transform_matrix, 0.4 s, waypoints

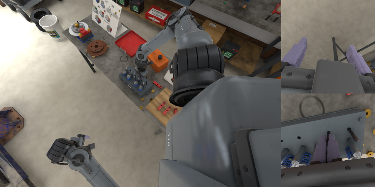R 201 -566 122, 0 1 -100, -77 64 0, 7. L 463 -8 302, 0 0 -100, 0 -100 0, 94. Base. Head -85 68. Camera 165 -57 1020, 3 -37 -93, -100 -9 0
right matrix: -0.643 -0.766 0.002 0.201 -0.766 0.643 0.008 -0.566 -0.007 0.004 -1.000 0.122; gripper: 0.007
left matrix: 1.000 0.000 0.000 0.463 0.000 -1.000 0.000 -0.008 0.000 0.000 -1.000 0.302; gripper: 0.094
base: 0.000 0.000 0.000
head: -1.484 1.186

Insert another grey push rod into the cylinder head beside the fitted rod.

right matrix: -0.643 -0.766 0.002 0.201 -0.766 0.643 0.006 -0.566 -0.006 0.002 -1.000 0.122; gripper: 0.026
